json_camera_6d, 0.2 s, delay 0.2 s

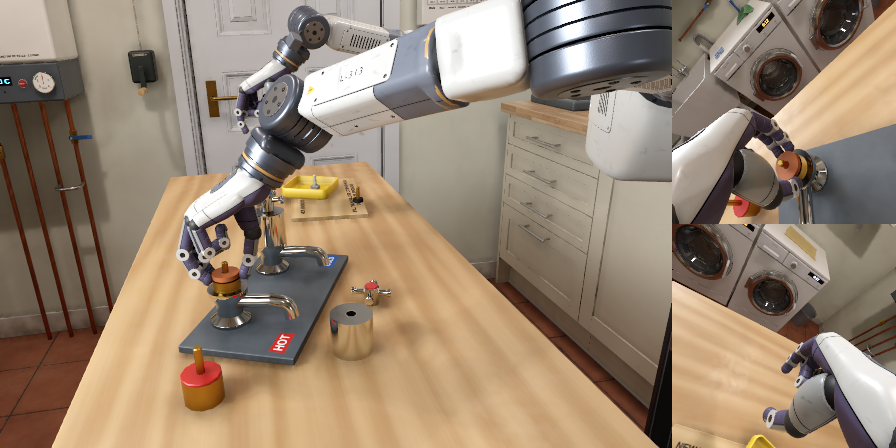R -158 -201 1085, 1 94 33, -100 0 3, 30, tips 15 15 124, 15 78 125, 6 44 74, -10 40 66, -21 39 60. L -142 59 669, 3 95 32, 100 -5 5, 30, tips 15 -23 124, 24 -68 125, 6 -69 126, -10 -43 56, -22 -42 51. Base. Camera 368, -4 -94 -35
{"right": {"position": [-0.158, -0.201, 1.085], "rotation": [-0.028, 0.329, -0.944, -1.000, -0.003, 0.028], "gripper": 0.030, "thumb": [0.015, 0.015, 0.124], "index": [0.015, 0.078, 0.125], "middle": [0.006, 0.044, 0.074], "ring": [-0.010, 0.040, 0.066], "little": [-0.021, 0.039, 0.060]}, "left": {"position": [-0.142, 0.059, 0.669], "rotation": [-0.061, -0.314, 0.948, 0.998, -0.046, 0.049], "gripper": 0.030, "thumb": [0.015, -0.023, 0.124], "index": [0.024, -0.068, 0.125], "middle": [0.006, -0.069, 0.126], "ring": [-0.010, -0.043, 0.056], "little": [-0.022, -0.042, 0.051]}, "base": [0.000, 0.000, 0.000]}

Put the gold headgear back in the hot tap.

{"right": {"position": [-0.158, -0.201, 1.085], "rotation": [-0.028, 0.329, -0.944, -1.000, -0.003, 0.028], "gripper": 0.030, "thumb": [0.015, 0.016, 0.124], "index": [0.016, 0.078, 0.125], "middle": [0.006, 0.044, 0.074], "ring": [-0.010, 0.040, 0.066], "little": [-0.021, 0.039, 0.059]}, "left": {"position": [-0.144, 0.030, 0.631], "rotation": [-0.095, -0.324, 0.941, 0.995, -0.056, 0.081], "gripper": 0.069, "thumb": [0.015, -0.005, 0.124], "index": [0.024, -0.089, 0.125], "middle": [0.006, -0.089, 0.125], "ring": [-0.010, -0.040, 0.064], "little": [-0.021, -0.039, 0.056]}, "base": [0.000, 0.000, 0.000]}
